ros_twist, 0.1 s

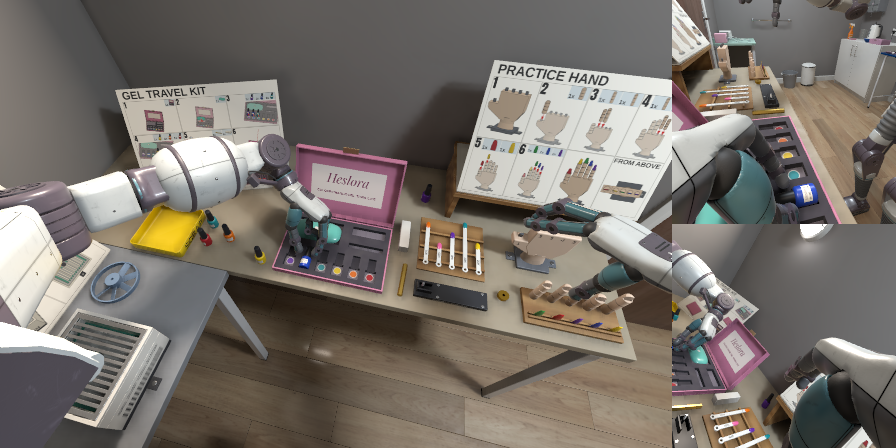R 481 -301 252, 31 28 -91, 68 60 42, 119, tips 21 -14 152, 30 130 154, 6 130 155. L 523 182 36, -52 -2 -85, -3 100 0, 10, tips 22 -36 153, 24 -78 155, 9 -56 79. Base. Head 13 54. Camera 121 16 742, 57 13 -81, 22 -98 0

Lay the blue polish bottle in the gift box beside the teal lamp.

right_twist: {linear: {x: 0.000, y: 0.000, z: 0.000}, angular: {x: 0.00, y: 0.00, z: 0.00}}
right_gripper: {position: 0.119}
right_thumb: {thumb_x: 0.000, thumb_y: 0.000, thumb_z: 0.000}
right_index: {index_x: 0.000, index_y: 0.000, index_z: 0.000}
right_middle: {middle_x: 0.000, middle_y: 0.000, middle_z: 0.000}
left_twist: {linear: {x: 0.007, y: 0.042, z: 0.144}, angular: {x: 0.26, y: -0.30, z: 0.26}}
left_gripper: {position: 0.016}
left_thumb: {thumb_x: -0.002, thumb_y: 0.054, thumb_z: 0.014}
left_index: {index_x: -0.010, index_y: -0.048, index_z: -0.001}
left_middle: {middle_x: 0.000, middle_y: 0.002, middle_z: 0.054}
cmd_vel: {linear: {x: 0.000, y: 0.000}, angular: {z: 0.00}}
head: {pan: 0.00, tilt: 0.00}
